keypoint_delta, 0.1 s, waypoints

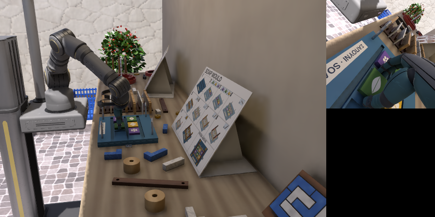R -185 456 1154, 3 100 0, -17 0 99, 51, tips 13 6 105, 18 70 105, 4 70 105. Base. Camera 490, 0 32 95, 100 0 0

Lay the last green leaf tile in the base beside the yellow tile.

R501500499499501495497501506t500498500i500502500m500505500 B500500500
